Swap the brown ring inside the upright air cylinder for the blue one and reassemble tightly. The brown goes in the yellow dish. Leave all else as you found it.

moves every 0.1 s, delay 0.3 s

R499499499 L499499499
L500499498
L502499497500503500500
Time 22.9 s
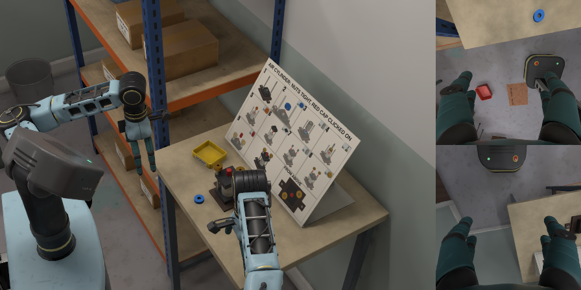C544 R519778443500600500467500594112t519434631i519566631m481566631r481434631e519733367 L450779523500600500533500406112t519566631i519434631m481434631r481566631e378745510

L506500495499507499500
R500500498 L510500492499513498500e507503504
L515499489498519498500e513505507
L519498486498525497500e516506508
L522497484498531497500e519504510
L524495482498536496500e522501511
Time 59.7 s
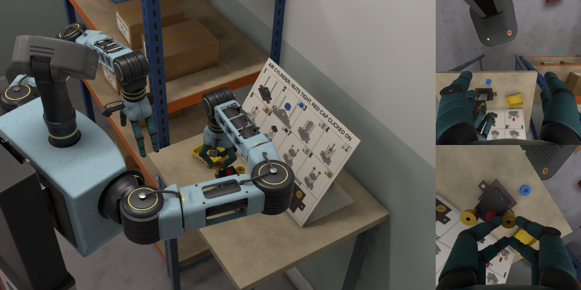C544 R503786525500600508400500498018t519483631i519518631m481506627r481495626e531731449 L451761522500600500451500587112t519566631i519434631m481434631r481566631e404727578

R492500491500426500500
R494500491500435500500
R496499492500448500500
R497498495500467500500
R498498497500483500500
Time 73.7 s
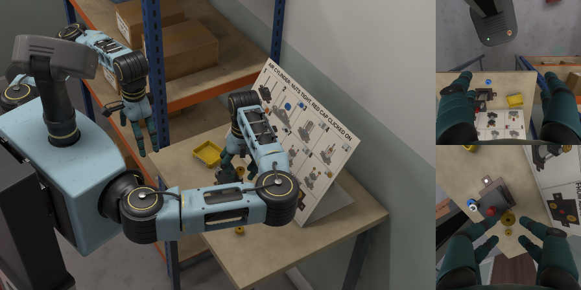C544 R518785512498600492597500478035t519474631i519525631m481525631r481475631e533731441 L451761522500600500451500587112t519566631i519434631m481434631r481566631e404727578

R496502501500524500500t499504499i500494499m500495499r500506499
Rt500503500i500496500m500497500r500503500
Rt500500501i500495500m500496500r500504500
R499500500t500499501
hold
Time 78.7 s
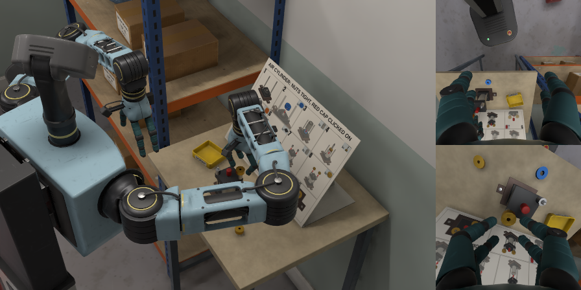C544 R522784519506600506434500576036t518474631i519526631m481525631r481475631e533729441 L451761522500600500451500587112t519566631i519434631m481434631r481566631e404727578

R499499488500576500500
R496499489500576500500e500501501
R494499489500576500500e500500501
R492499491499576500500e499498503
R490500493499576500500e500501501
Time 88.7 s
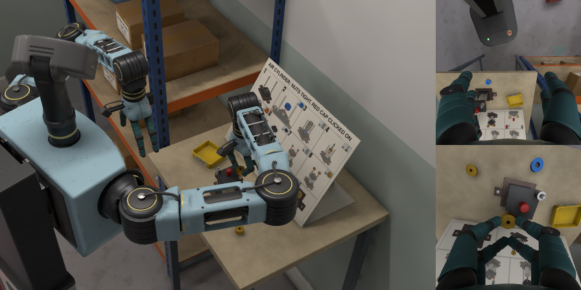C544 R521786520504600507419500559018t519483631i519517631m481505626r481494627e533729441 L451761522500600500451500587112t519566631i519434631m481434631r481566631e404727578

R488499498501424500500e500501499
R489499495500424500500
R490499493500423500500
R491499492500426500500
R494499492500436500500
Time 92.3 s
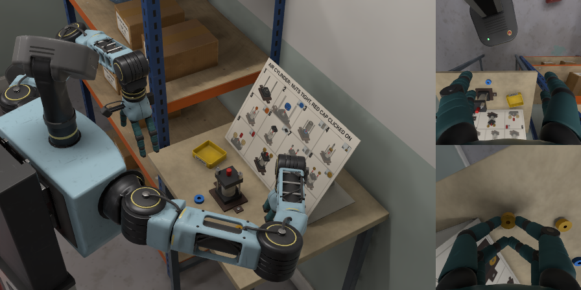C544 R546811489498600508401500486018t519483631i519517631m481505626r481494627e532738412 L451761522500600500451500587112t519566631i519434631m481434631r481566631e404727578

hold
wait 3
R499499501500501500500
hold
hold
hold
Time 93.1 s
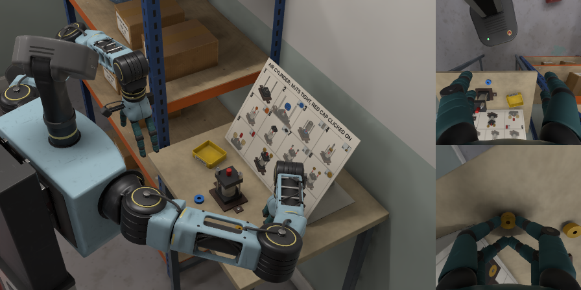C544 R546814489499600508401500486018t519483631i519517631m481505626r481494627e532739413 L451761522500600500451500587112t519566631i519434631m481434631r481566631e404727578

R499500500t500512495i500480492m500492496r500508496
Rt500504499i500493498m500497499r500503499
Rt500499500i500501500m500501500r500499500
Rt500497500i500503500m500503500r500497500
Rt500495500i500505500m500505500r500495500
Rt500492500i500508499m500514502r500488502
Rt500494500m500515503r500487503
Rt500497500i500504499m500513503r500488503
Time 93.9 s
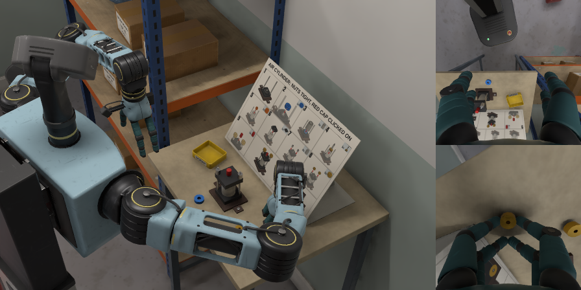C544 R546814490499600508401500487025t519479631i519520632m481508627r481491627e532739413 L451761522500600500451500587112t519566631i519434631m481434631r481566631e404727578

Ri500501500m500508502r500492502
Rt500501500m500505501
R499498500m500503501r500497501 L499500500t500494500i500506500m500506500r500494500
R499494500 L503502499t500488500i500512500m500512500r500488500
R499488500t500498500i500501500m500503500r500497500 L509504499t500488500i500512500m500512500r500488500e506496497
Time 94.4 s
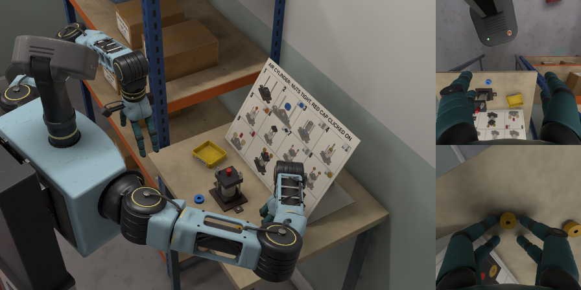C544 R546814490499600508401500487036t519474631i519526631m481523630r481476630e532739413 L451761522500600500451500587112t519566631i519434631m481434631r481566631e404727578

R499479498499504500500m500503500 L521508498t500489500i500511500m500511500r500489500e511489495
R499471497498510500500r500498500 L532512498t500489500i500511500m500511500r500489500e517487492
R499465494496518500500 L544516497t500496501i500506501m500506501r500494501
R500463492495524500500 L552519497t500479499i500533498m500532498r500468498
R501463490494525500500 L558521496500499499500t500497500i500504500m500504500r500497500
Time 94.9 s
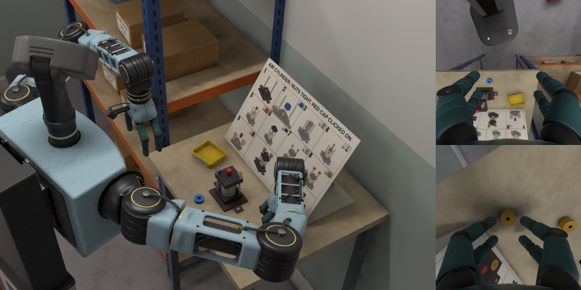C544 R546808489499600507400500491038t519473631i519527631m481527631r481473631e531737412 L457763521499600500451500587085t519550631i519449631m481449631r481551631e407724577

R501467490495523501500e500489498 L560523496t500501499r500500499
R500480493496516501500e501490501 L561523495t500507499m500490499
R499494496e501495503 L560524496i500494499
R499502498 L560523496
L559523496
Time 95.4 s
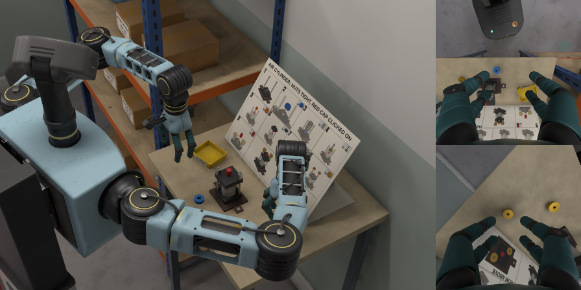C544 R547795486500600501403500523038t519473631i519527631m481527631r481473631e531733410 L481772520498600500451499587070t519544631i519458632m481458632r481542632e423726568

L554520496500499498500
L546517497
L534513498
L522509498
L511505499
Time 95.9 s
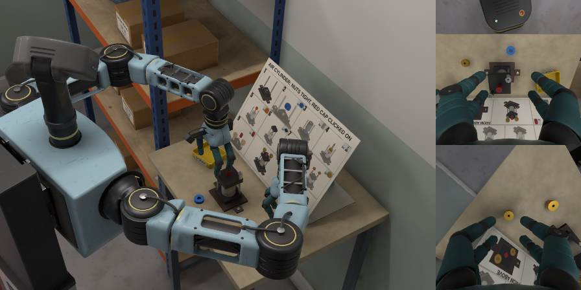C544 R547795485500600500403500526038t519473631i519527631m481527631r481473631e531732410 L505781518498600499450500587072t519544631i519456631m481456631r481543631e438730554

hold
hold
hold
L499499500
hold
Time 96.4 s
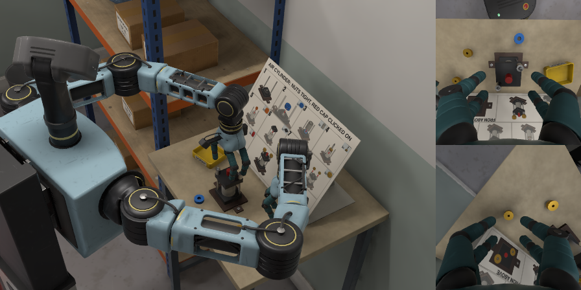C544 R547795485500600500403500525038t519473631i519527631m481527631r481473631e531732410 L511783518500600500450500586072t519544631i519456631m481456631r481543631e441731549

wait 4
L497500501
hold
hold
L498499501
hold
hold
hold
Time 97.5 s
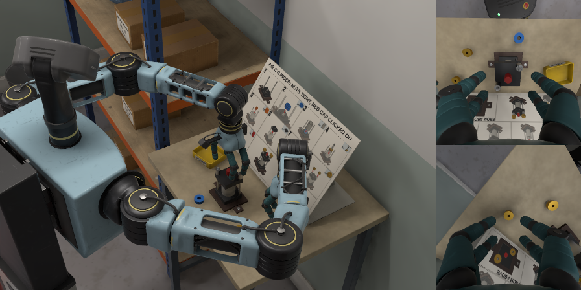C544 R547795485500600500403500525038t519473631i519527631m481527631r481473631e531732410 L511783518500600500450500586072t519544631i519456631m481456631r481543631e441731549

L499507499
L499515499
L499527499e502510497
L499533500
L498531500
L498523500
L498512500
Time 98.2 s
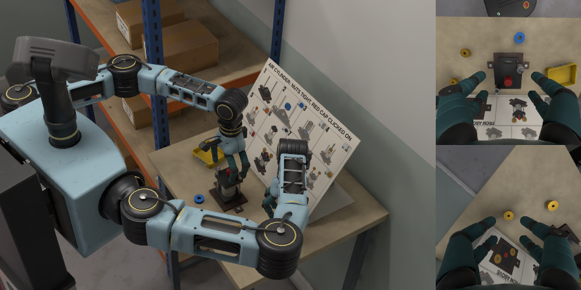C544 R547795485500600500403500525038t519473631i519527631m481527631r481473631e531732410 L511789518499600500450500586072t519544631i519456631m481456631r481543631e441734549

hold
hold
Lt500493500i500506500m500506500r500494500
Lt500487500i500512500m500512500r500488500
Li500512500m500512500
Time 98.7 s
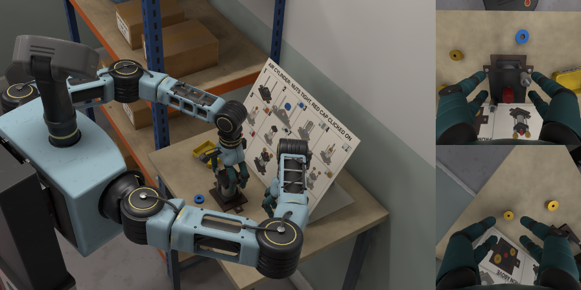C544 R547795485500600500403500525038t519473631i519527631m481527631r481473631e531732410 L511797518500600500450500586072t519544631i519456631m481456631r481543631e441737549

Lt500496500i500507500m500507500r500494500
Lt500491499i500515498m500515498r500486498
Lt500485497i500524495m500524495r500477495
Lt500483497i500526494m500526494r500475494
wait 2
L499495500
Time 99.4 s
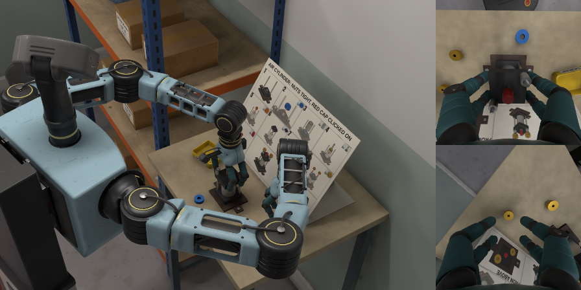C544 R547795485500600500403500525038t519473631i519527631m481527631r481473631e531732411 L511797518500600500450500586052t519533631i519465631m481465631r481534631e441737549

L499491500
L499485500
L498481500
L498479500
L498477500
L498476500
L498474499
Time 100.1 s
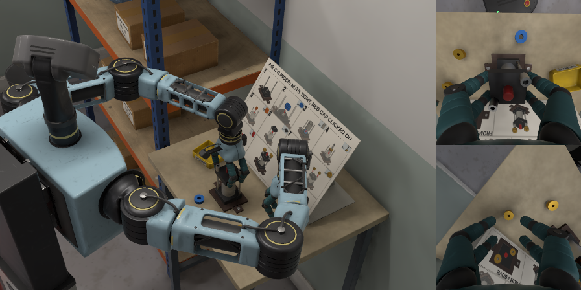C544 R547795485500600500403500525038t519473631i519527631m481527631r481473631e531732410 L511792518500600500450500586052t519533631i519465631m481465631r481534631e440735549

L499467500
R498499500 L498460500
R494496503 L494459501e498479501
R489493508 L487463503
R480486517 L475474508
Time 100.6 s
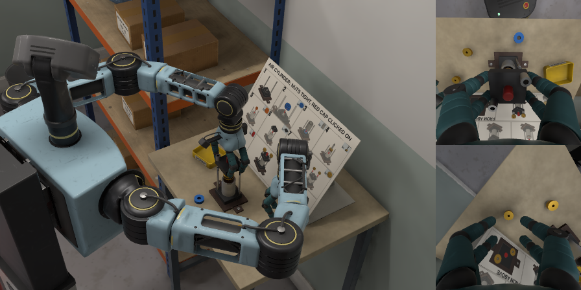C544 R547795485500600500403500525038t519473631i519527631m481527631r481473631e531732410 L511780518500600500450500586052t519533631i519465631m481465631r481534631e441729549

R471479526 L463485513
R463472534 L453494516
R457468539 L447498519
R453465541 L444499519e461503537
R452465542 L443499519e457501535
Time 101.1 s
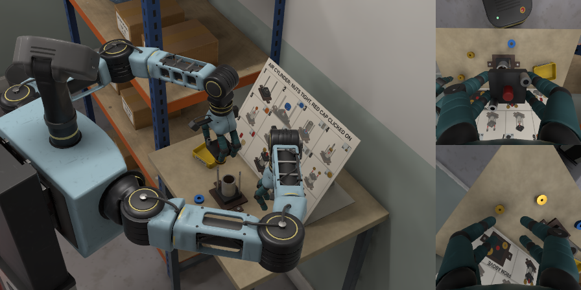C544 R539789493500600500403500525038t519473631i519527631m481527631r481473631e533731417 L501770522501600500450500587052t519533631i519465631m481465631r481534631e434725558

R453469541 L443499518
R455475540 L443499518
R461491534 L444499519
R468508528 L444500519
R478527518e496507523 L444500519
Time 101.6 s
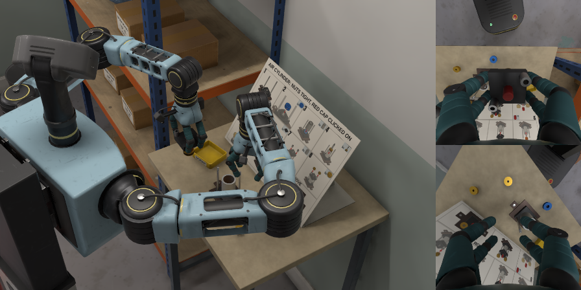C544 R520776510500600500403500526038t519473631i519527631m481527631r481473631e534726435 L478770529501600500450501587052t519533631i519465631m481465631r481534631e416726573

R487538510 L445500518
R494537503 L449499516
R498528500 L455499513
R499516499 L466499510e463498504
L476500507
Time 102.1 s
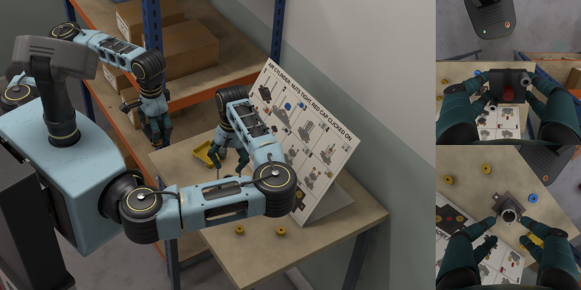C544 R511786518500600499403500526038t519473631i519527631m481527631r481473631e532729445 L456770538501600500450501587052t519533631i519465631m481465631r481534631e394728581

hold
L494499501
hold
L499499499
hold
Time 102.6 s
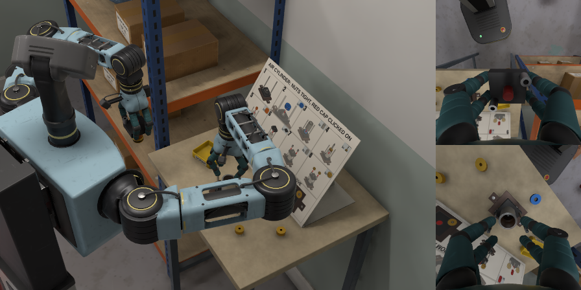C544 R511790518500600500403500525038t519473631i519527631m481527631r481473631e532731445 L446770541500600500450500586052t519533631i519465631m481465631r481534631e383728582

hold
hold
hold
R500500498 L500499498
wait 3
R500499499
hold
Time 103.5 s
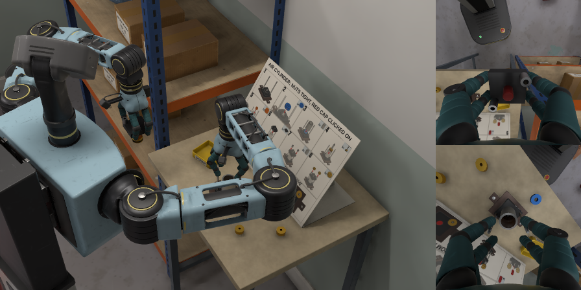C544 R511790518500600500403500525038t519473631i519527631m481527631r481473631e532731445 L446770541500600500450500586052t519533631i519465631m481465631r481534631e383728582

hold
R499505499
R499513499
R499522498
R499527499
R499525499
R499519499
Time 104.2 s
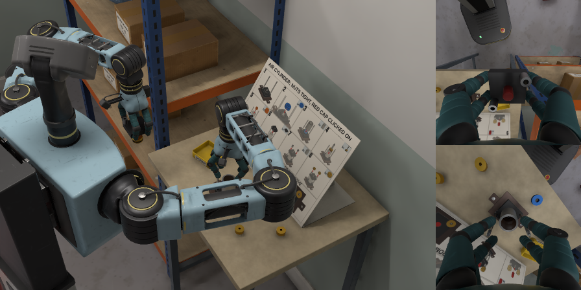C544 R511792518500600500403500525038t519473631i519527631m481527631r481473631e532732445 L446770541500600500450500586052t519533631i519465631m481465631r481534631e383728582

R499510499
hold
R500501499
Rt500506500i500494500m500495500r500506500
Rt500501500i500498500m500499500r500502500
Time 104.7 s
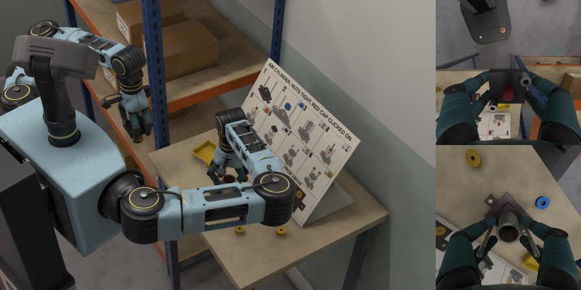C544 R511801518500600500403500525038t519473631i519527631m481527631r481473631e532736445 L446770541500600500450500586052t519533631i519465631m481465631r481534631e383728582

Rt500504499i500493499m500493499r500507499
R499499499t500505500i500495500m500496500r500505500
Rt500504500
Rt500504501i500496501m500497501r500504501
Rt500504500m500497500r500504500
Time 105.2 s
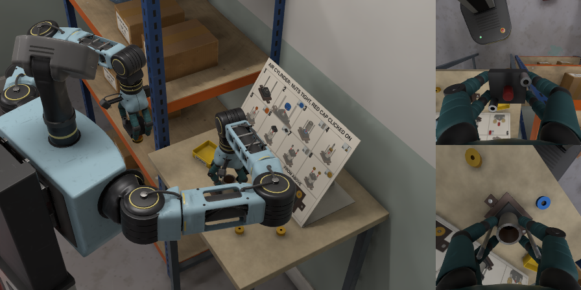C544 R511801518500600500403500525028t519477630i519521631m481522630r481478631e532736445 L446770541500600500450500586052t519533631i519465631m481465631r481534631e383728582

Ri500501500m500496500r500499500
Rt500501500i500496499m500498500r500504499
Rt500504499i500491497m500493498r500509497
Rt500505498i500488496m500491497r500512496
hold
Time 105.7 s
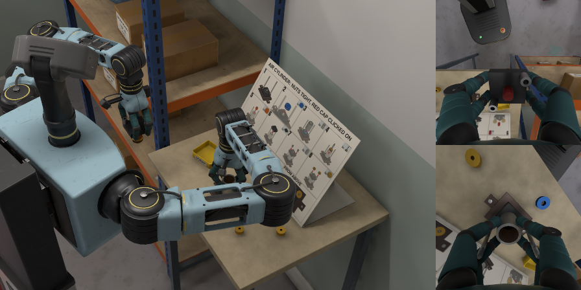C544 R511801518500600500403500525022t519481631i519520631m481520631r481480631e532736445 L446770541500600500450500586052t519533631i519465631m481465631r481534631e383728582

hold
R499494499i500491497r500509497
R499488499
R500480499
R500472499
